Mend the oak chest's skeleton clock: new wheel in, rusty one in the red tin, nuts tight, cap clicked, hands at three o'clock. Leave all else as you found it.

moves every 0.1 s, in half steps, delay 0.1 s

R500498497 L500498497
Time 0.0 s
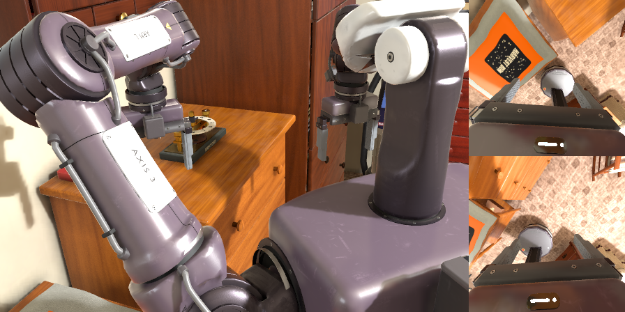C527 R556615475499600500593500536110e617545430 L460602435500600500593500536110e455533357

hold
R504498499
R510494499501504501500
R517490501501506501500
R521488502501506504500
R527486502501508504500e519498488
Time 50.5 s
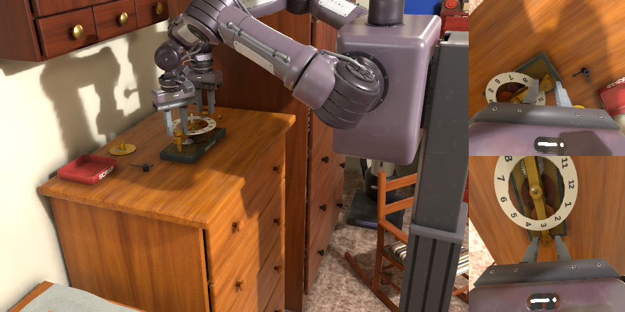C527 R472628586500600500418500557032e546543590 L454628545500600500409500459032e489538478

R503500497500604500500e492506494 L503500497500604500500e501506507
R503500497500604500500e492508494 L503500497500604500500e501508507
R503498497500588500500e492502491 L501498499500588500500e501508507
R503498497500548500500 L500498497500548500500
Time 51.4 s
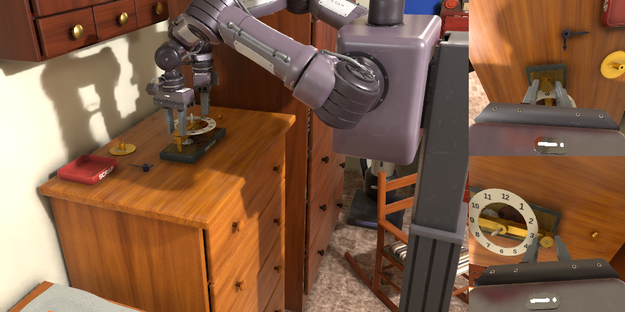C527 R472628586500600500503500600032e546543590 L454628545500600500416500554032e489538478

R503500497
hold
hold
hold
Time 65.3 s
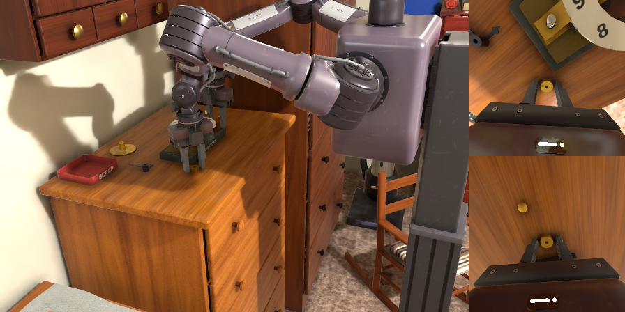C527 R479647602500600500585500448036e551551599 L466647525500600500589500545034e479544458

L501498499
R501486499 L501486499
R501472499 L500468497
R502456493 L498452489500498500500
R502446490 L492444480500494500500
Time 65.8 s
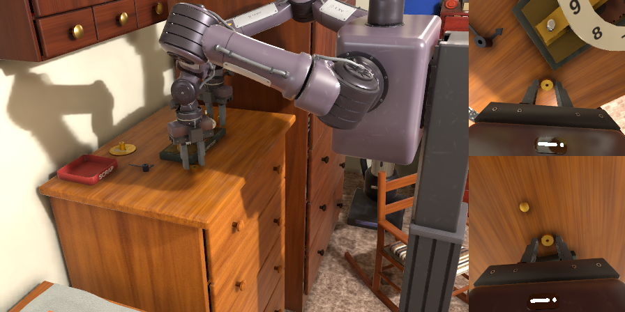C527 R479644602500600500585500448036e551550599 L466643525500600500589500545034e480543457

R495432480501498501500 L481434465500492500500e511468468
R490426468500496500500 L472428452500488500500e513466458
R483432453500494500500 L473440454500490500500e511476465
R477446443500494500500 L483462467500492500500e508486479
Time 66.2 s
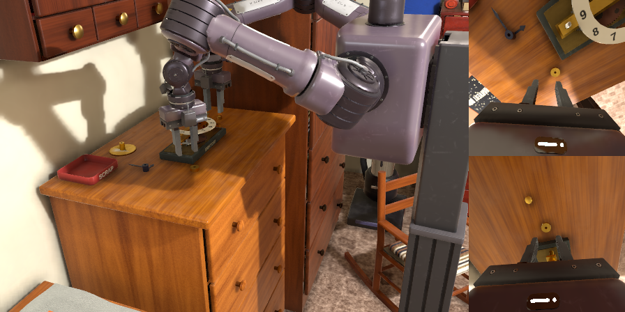C527 R478630598500600500586500449036e552543596 L462630518500600500586500551034e482536449

R471468428501492499500 L491482484
R465484418500490500500
R464494411500490500500e457494436
R465496412500490500500e457494431 L503498500
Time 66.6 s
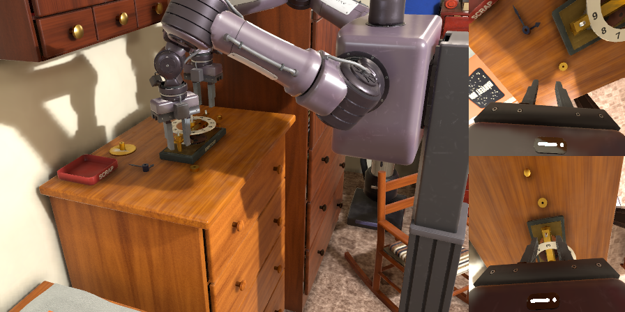C527 R471622583500600500589500454036e546540587 L459624514500600500584500554034e483534445

R472498425500490500500
R479502443499492501500 L504498499
R488512467
R496518487500498500500
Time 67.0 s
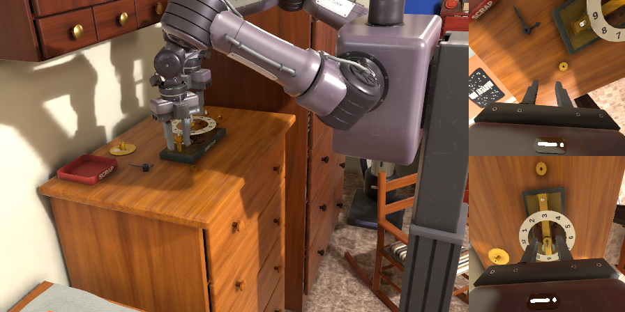C527 R464622566500600500592500461036e539539576 L459624514500600500584500554034e483534445

R501514499
hold
hold
hold
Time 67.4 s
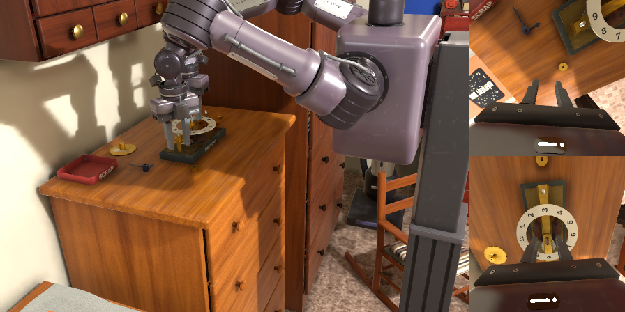C527 R463625564500600500592500461036e537541574 L459624514500600500584500554034e483534445

hold
hold
R506498503
R506500503 L503498503
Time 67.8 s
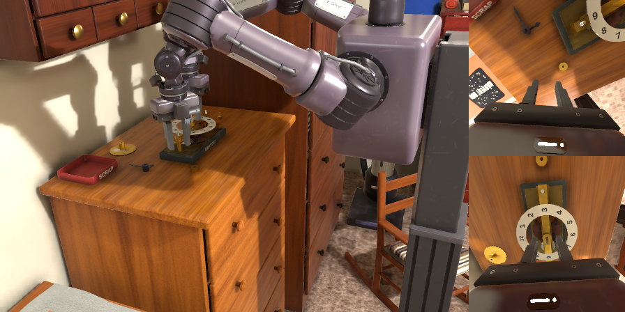C527 R463625564500600500592500461036e537541574 L459624514500600500584500554034e483534445

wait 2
R504498502
hold
R503506500
R504518499
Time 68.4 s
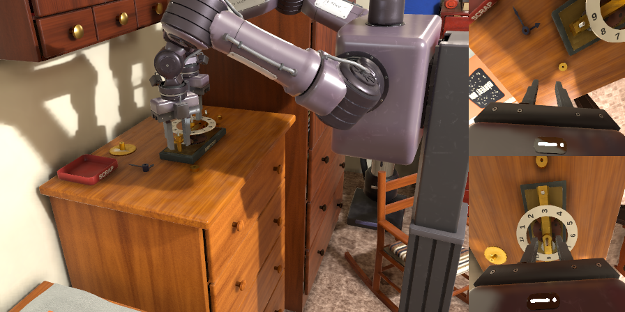C527 R463625565500600500592500461036e538541575 L459624514500600500584500554034e483534445

R504530499
R503536500
R504534502
R504524502
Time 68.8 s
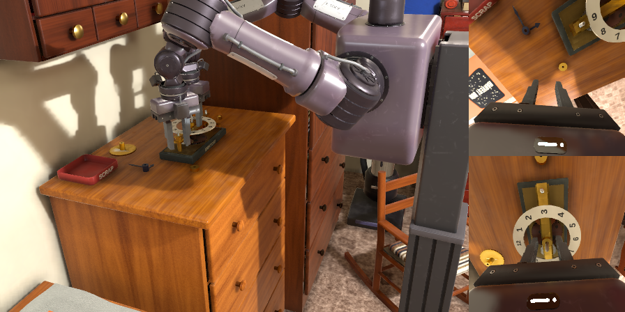C527 R463631565500600500592500461036e537544575 L459624514500600500584500554034e483534445

R503512500
R504504499
hold
hold
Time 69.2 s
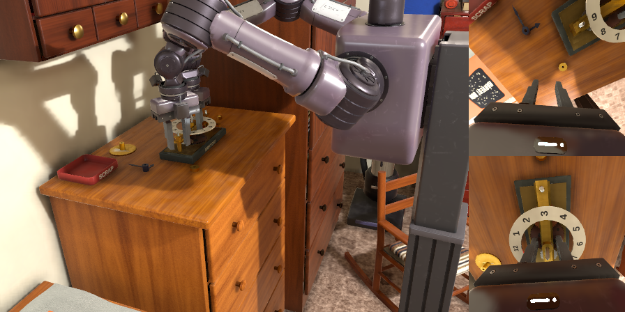C527 R463635565500600500592500461036e536546576 L459624514500600500584500554034e483534445

R503498500499500501474
hold
hold
hold
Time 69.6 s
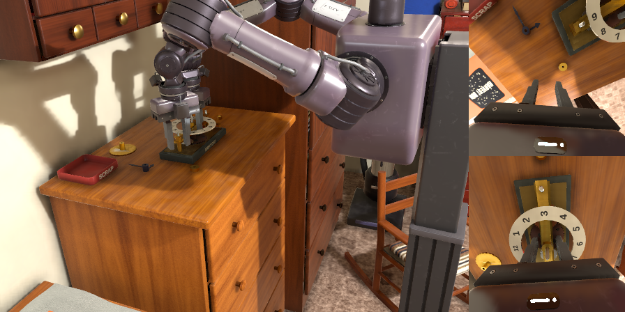C527 R463635565500600500592500461036e536545577 L459624514500600500584500554034e483534445

hold
hold
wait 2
R506482500 L504498499500500500494
R506466500
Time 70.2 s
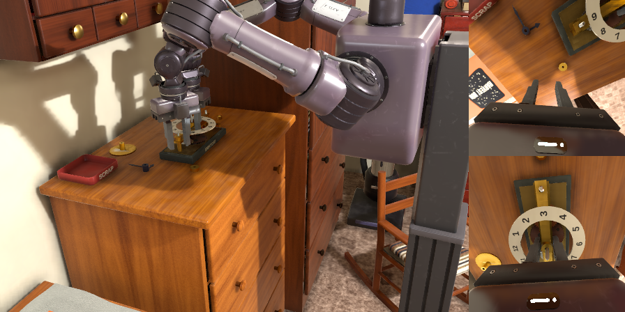C527 R463635565500600500592500461024e536546577 L459624514500600500584500554034e483534445

R503450500
R504440499
R506436500
R508440500 L503500500
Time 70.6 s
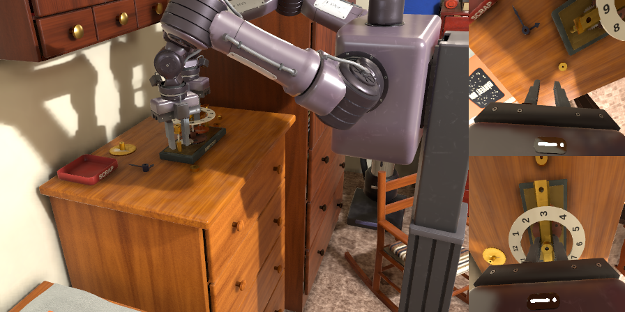C527 R463626565500600500592500461024e538541575 L459624514500600500584500554028e483534445

R521454499
R540472496e523474516
R565498494e540474540
R587520490
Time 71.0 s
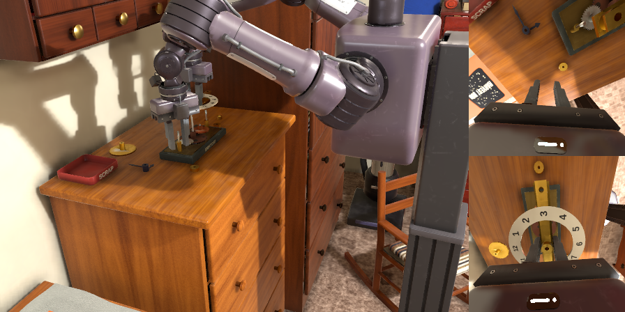C527 R467616564500600500592500461024e542534577 L459625514500600500584500554028e483534445

R595538491
R592550491 L503496503
R585566489 L502496514
R574574489 L502496531
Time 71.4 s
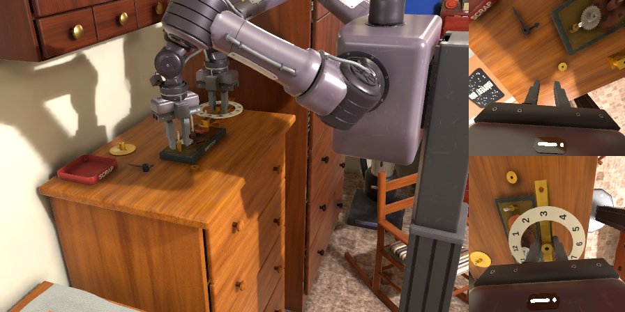C527 R486624562499600500592501461024e553534591 L459624514500600500584500554028e483534445

R563572491 L501494559
R550564495 L500490585
R531554498 L501490598
R516544499 L502488599e526510607
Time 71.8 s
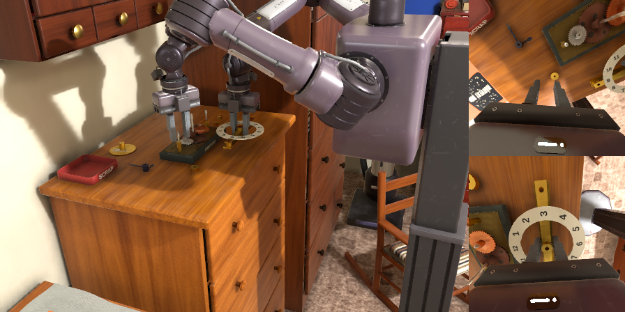C527 R499640561500600500592500461024e557541599 L459623527500600500584500554028e484535458

R506528497 L502490593e534512605
R503514497 L500494582
L502508561
R500498497 L501522540501502501500
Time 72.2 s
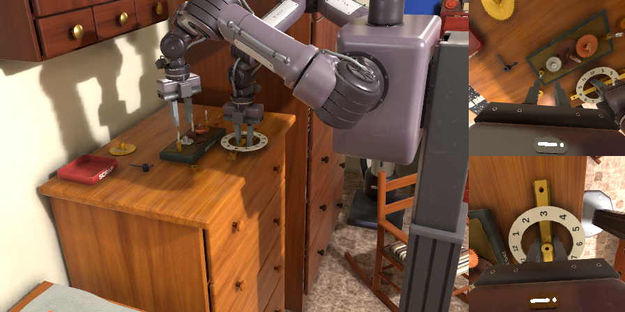C527 R501648561500600500592500461024e555544600 L458621548500600500584500554028e490537479

L501530518
L500528503
L502518496
hold
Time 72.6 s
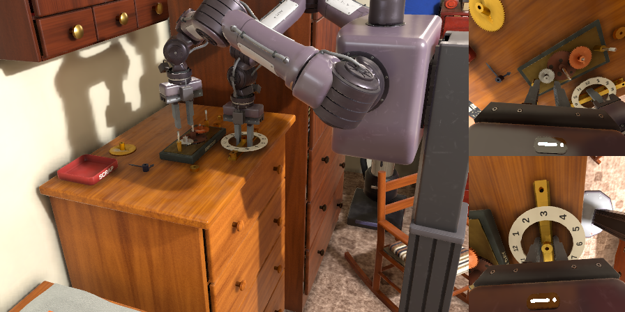C527 R501648561500600500592500461024e555544600 L458627554500600500585500553028e492542486

hold
L502498496
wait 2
L500498494
L500498492
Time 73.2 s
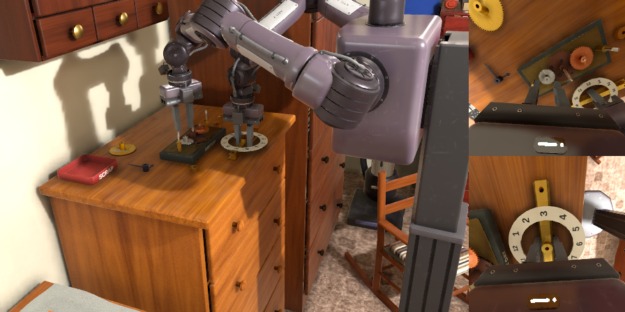C527 R501648561500600500592500461024e555544600 L458628554500600500585500553028e491542486

L502500493
hold
hold
hold
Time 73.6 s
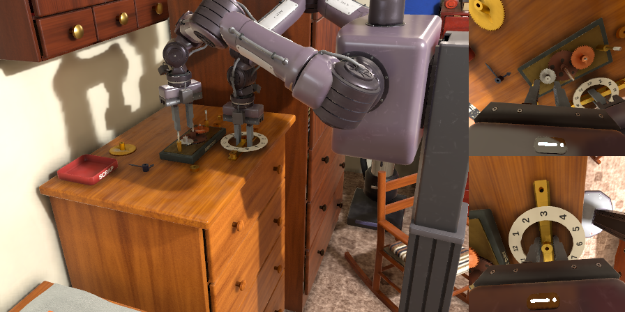C527 R501648561500600500592500461024e555544600 L458628553500600500585500553028e491542485

R503500497500500500512
hold
hold
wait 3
R500494500 L500502497
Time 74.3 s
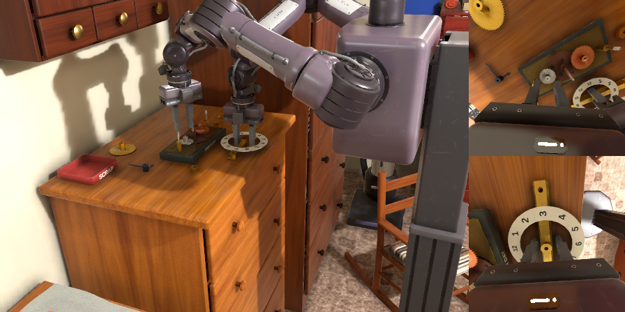C527 R501648561500600500592500461036e555544600 L458628553500600500585500553028e491542485

R500480500 L500512497
R500462497 L503524497
R502448496 L504532496
R499438501501504501500 L503532497
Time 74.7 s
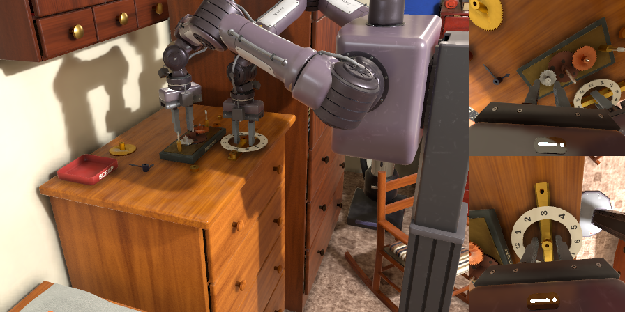C527 R501644561500600500592500461036e556542600 L458631553500600500585500553028e490544485

R488430508500510500500 L503528497
R484432512500512500500 L500518497
R487448509501510499500 L500508497
R491466505501508499500 L502502496
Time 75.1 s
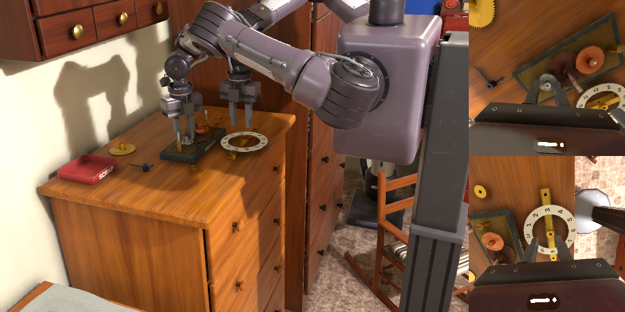C527 R499630563499600500590500456036e560537599 L458637553500600500585500553028e489547486

R496484501500504500500
hold
hold
hold
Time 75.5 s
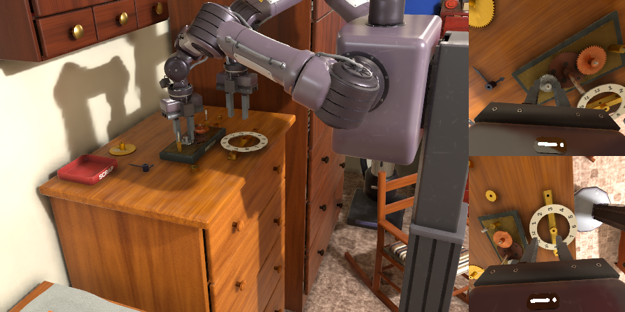C527 R497625564500600500588500453036e561535599 L458638553500600500585500553028e489548486

R503500497
R502500496
R500500494
hold
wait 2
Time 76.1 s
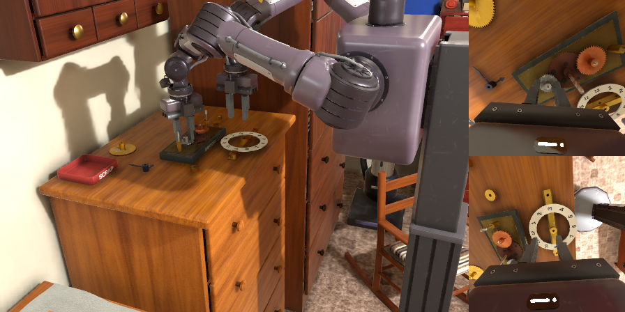C527 R497626563500600500588500453036e560535598 L458638553500600500585500553028e489548486

L503498497500500500472
hold
hold
hold
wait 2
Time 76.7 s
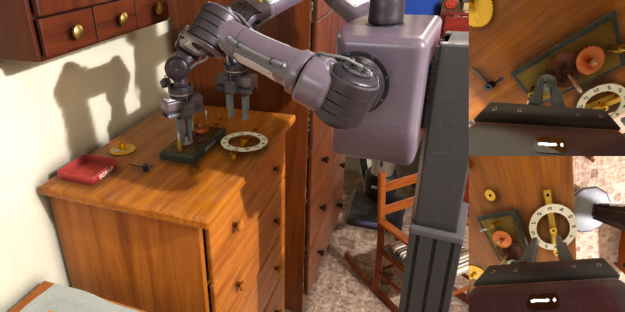C527 R497626563500600500588500453036e560535598 L458638553500600500585500553013e489548486

hold
hold
R502500496500500500492 L499482496
L499464496
L499448496
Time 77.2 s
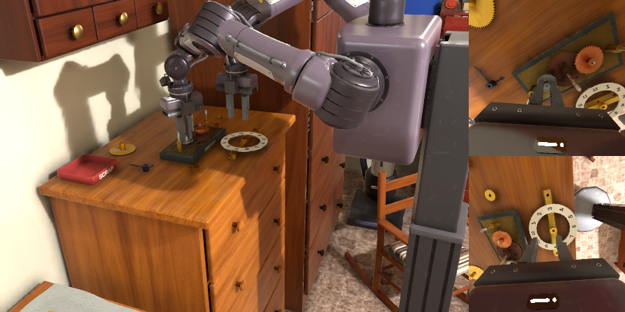C527 R497626563500600500588500453036e560535598 L458635553500600500585500553012e489547486

L499442496
L499438496e521470508
R501498499 L502440493500500500500
L498450477
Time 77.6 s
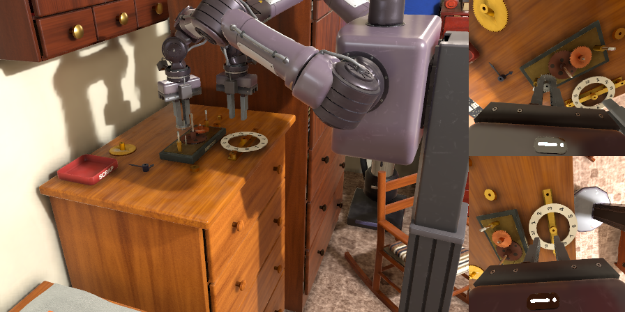C527 R497626563500600500588500453028e560535598 L458623553500600500585500553012e492541485

L489468459
L477492434
R497498497 L469512417
R486498499 L470538418
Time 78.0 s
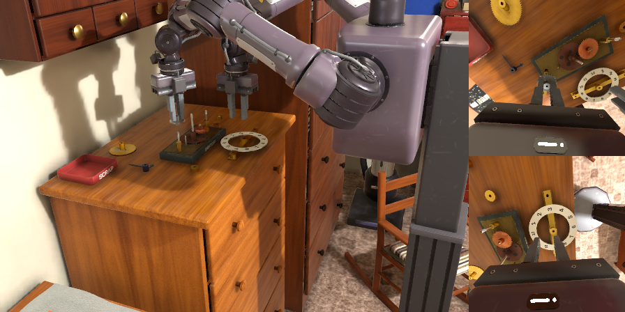C527 R497626564500600500588500453028e560535599 L454618543500600500585500553012e490536478

R471498507 L476562430e469520455
R447498522 L481578444
R427496533 L485580454
R415496538 L491572470
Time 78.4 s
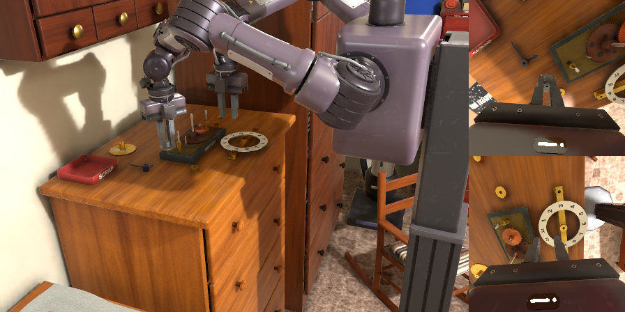C527 R488625567500600500588500453028e556536596 L449633529500600500585500553012e483539465

R414496537 L496554484
R430498530 L500532494e490530507
R450502522 L504516499e491526505
R471510513
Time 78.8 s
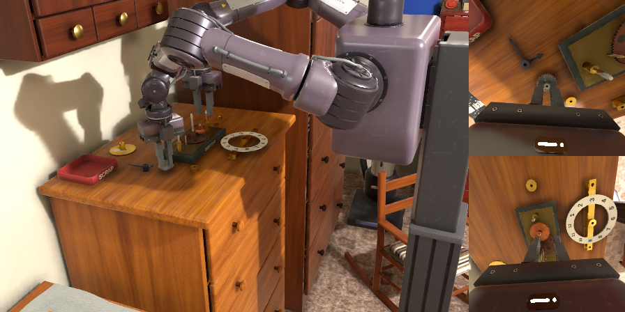C527 R470625574500600500588499453028e545538586 L447643526500600500585500553012e479546462

R488518505 L504500499
hold
R503504500
hold
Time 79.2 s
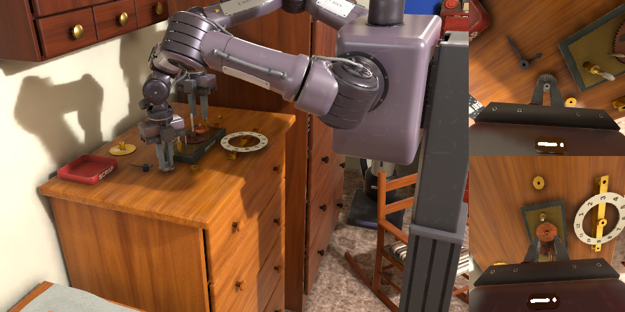C527 R467628575500600500588500453028e542541583 L447644526500600500585500553012e479548462

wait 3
R504498502
hold
hold
R503498500
hold
L503500500500500500515
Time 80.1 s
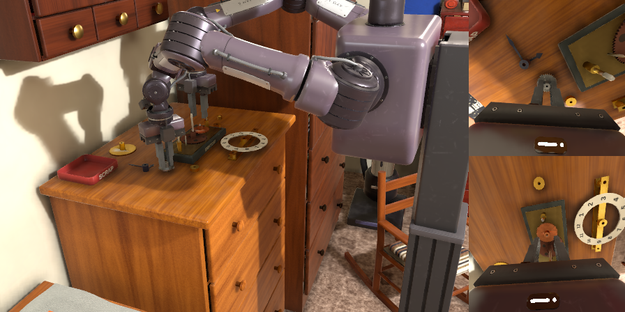C527 R467628575500600500588500453028e542541583 L447644526500600500585500553012e479548462

hold
hold
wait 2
L501498499
R504500499 L503494497
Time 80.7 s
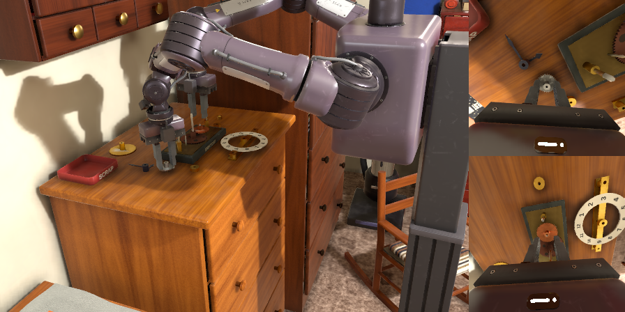C527 R467628575500600500588500453028e542541583 L447644526500600500585500553027e479548462

R504508499 L503480497
R504518499 L504464499500498500500
R503530500 L508444500500492500500
R503536500 L511426500500484500500
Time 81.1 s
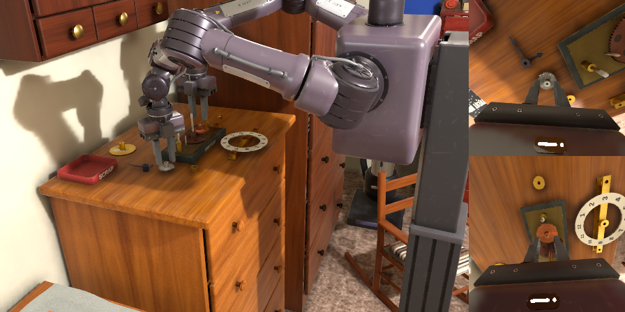C527 R467630575500600500588500453028e542542583 L447640526500600500584500554027e479546461

R503532500 L516410499500478500500
R504522499 L518404499500474500500e524452505
R504512499 L516424499500478500500e528452509
L513450499500486500500e519470512
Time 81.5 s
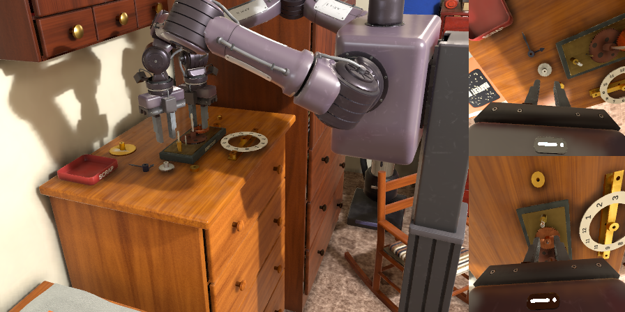C527 R467637575500600500588500453028e541546584 L450622526500600501575500566027e483537459

L507476499499494499500
hold
hold
hold
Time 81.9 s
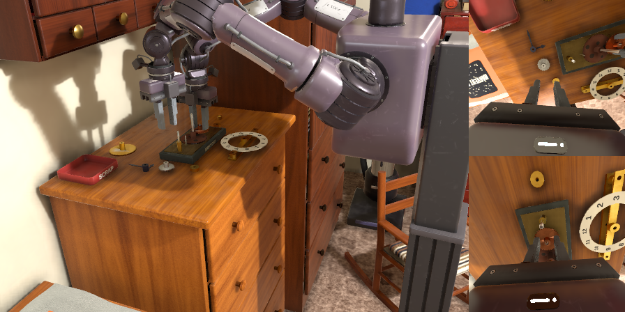C527 R467638575500600500588500453028e540546584 L451615526501600500571500571027e485533459

hold
hold
R506496500 L506498500
hold
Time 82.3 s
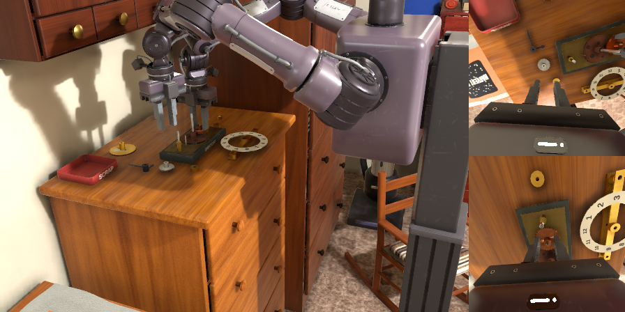C527 R467638575500600500588500453028e540546584 L451615526501600500571500571027e485533459

hold
hold
R504498499500500500472 L504498499
hold
hold
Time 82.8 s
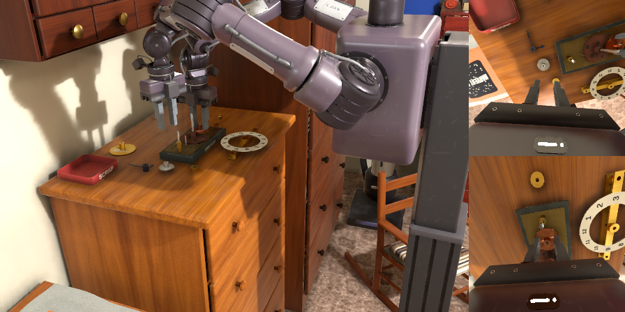C527 R468637575500600500588500453028e541546585 L451615526501600500571500571027e485533459

hold
hold
R501500499
hold
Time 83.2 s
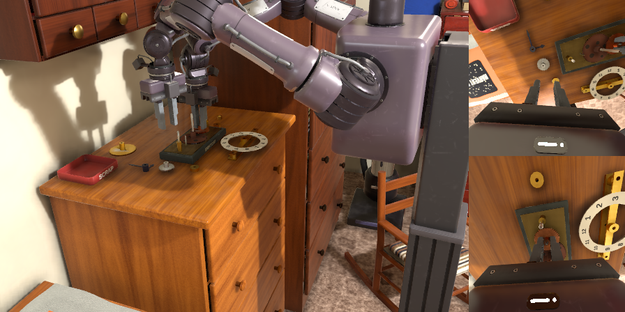C527 R468637575500600500588500453013e541546585 L451615526501600500571500571027e486533459

hold
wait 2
R503484500
R503466500
R504450499
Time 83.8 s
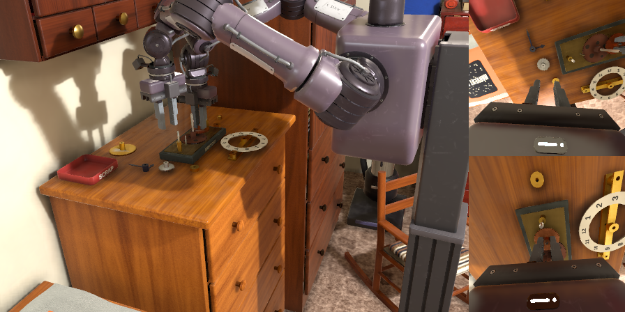C527 R467636575500600500588500453013e541545584 L451615526501600500571500571027e485533459

R504442499
R504440499
R504444502 L504500502501500501500
R505458517 L507500516505500506500
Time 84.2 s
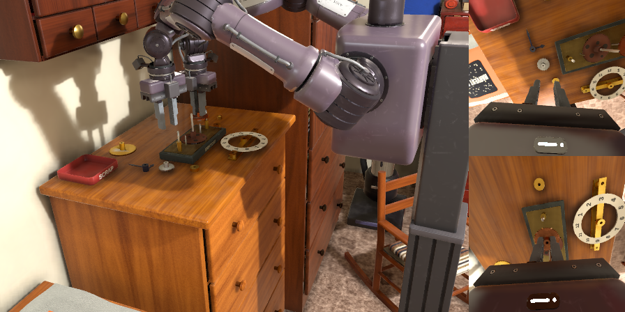C527 R468625576500600500588500453013e543539583 L452615526501600500571500571027e486533459

R506474536 L512498533510500510500
R512488566 L518498554516498518500
R517498588 L523496574522498523500
R518514595500500500500 L525494583526500525500
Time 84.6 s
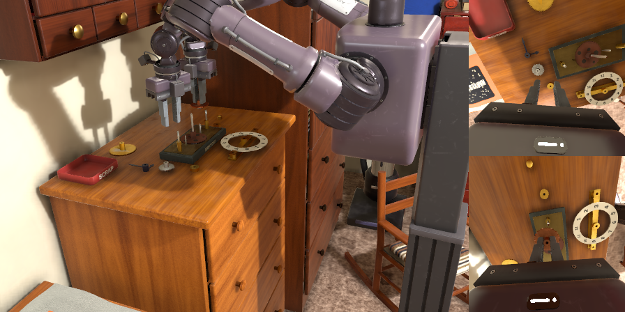C527 R468618583500600500588500453013e545537583 L453615533492599507570500571027e485533458

R517528588 L527492584526502525500e502502517
R512530566 L525494580525500524500e505500526
R510522540 L524494579525500524500e505504531
R505510517 L522496570523500522500
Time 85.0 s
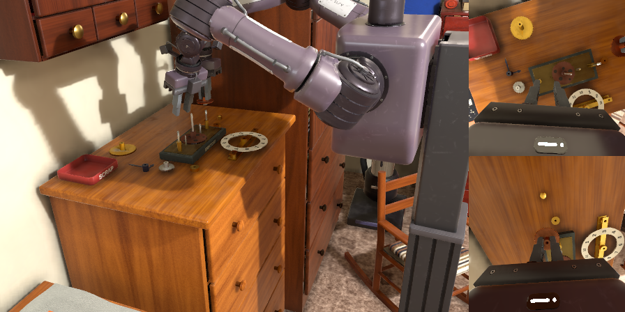C527 R471623602500600499588500453013e546540588 L458614552474593525570500571027e485534461

R504502502 L519500556521500519500
L513508534514500512500
L508516514505500506500
R502498496 L503512503503500503500
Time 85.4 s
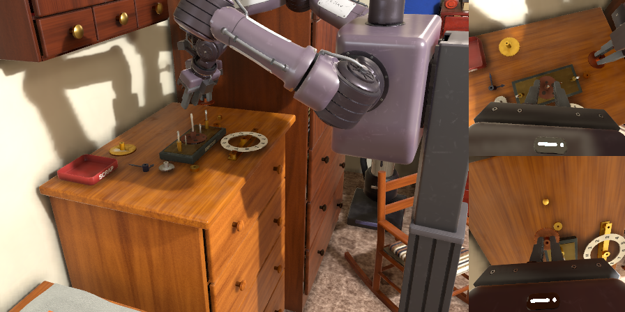C527 R471625605500600500588500453013e546541589 L462615565462585537570500571027e486535467

hold
L500500497
hold
L502498496
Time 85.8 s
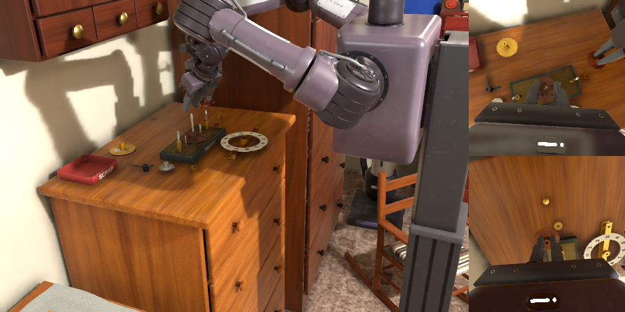C527 R471625605500600500588500453013e546541589 L462617566461584538570500571027e485536468

hold
hold
R502500496
hold
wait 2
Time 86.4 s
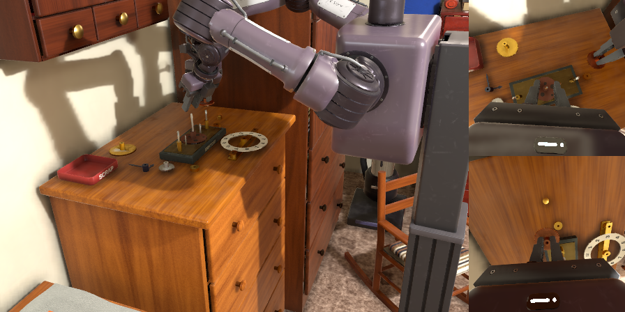C527 R471625605500600500588500453013e546541589 L462617565461584538570500571027e485536467

L501510499
L501524499
L500536497
R503498497 L500542497500502500500
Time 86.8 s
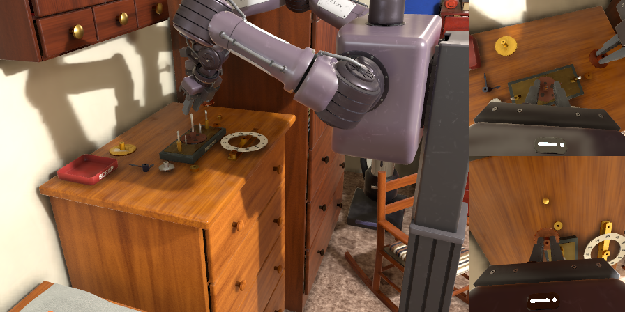C527 R471625605500600500588500453013e546541589 L462620565461584538570500571027e485538468

L503544497e484538507
L502544496500500500500e486540508
L502544496
L503542497
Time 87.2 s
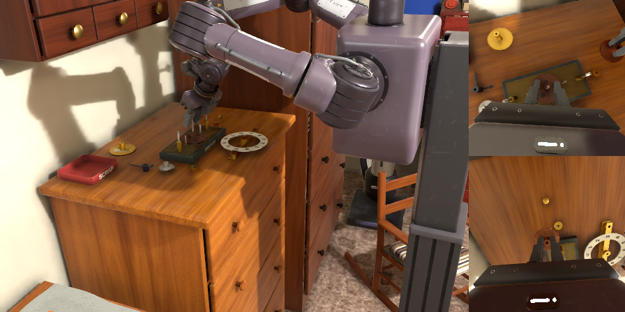C527 R471625605500600500588500453013e546542589 L461630565461584538571500571027e482544469

L503534497
L501526499
L501514499
L503504497
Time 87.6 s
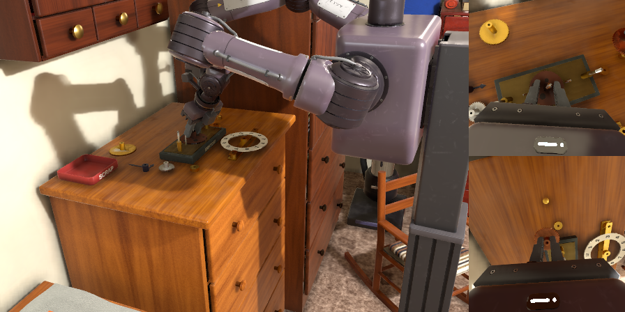C527 R471625605500600500588500453013e546542589 L462638565461584538570500571027e481549470

hold
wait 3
L500498497
L497498497
hold
